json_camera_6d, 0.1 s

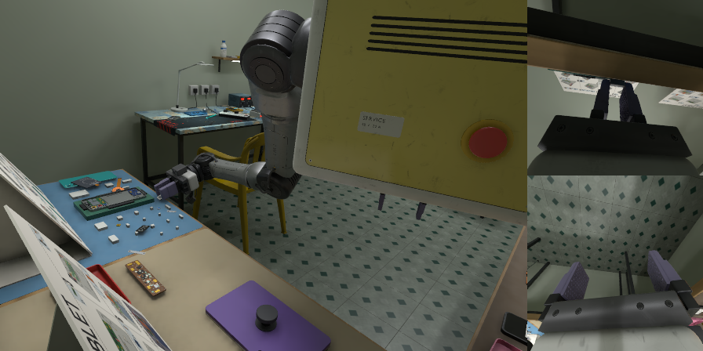R 397 98 945, -9 93 37, 91 22 -34, 94. L -309 48 984, -69 45 -57, 72 31 -62, 19. Base. Camera 1310, 9 -93 -37
{"right": {"position": [0.397, 0.098, 0.945], "rotation": [0.397, -0.305, 0.866, 0.914, 0.220, -0.341], "gripper": 0.094}, "left": {"position": [-0.309, 0.048, 0.984], "rotation": [0.103, 0.834, 0.542, 0.719, 0.314, -0.620], "gripper": 0.019}, "base": [0.000, 0.000, 0.000]}

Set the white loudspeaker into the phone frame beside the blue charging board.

{"right": {"position": [0.397, 0.098, 0.945], "rotation": [0.397, -0.305, 0.866, 0.914, 0.220, -0.341], "gripper": 0.094}, "left": {"position": [-0.309, 0.050, 0.985], "rotation": [0.104, 0.833, 0.543, 0.719, 0.314, -0.620], "gripper": 0.016}, "base": [0.000, 0.000, 0.000]}
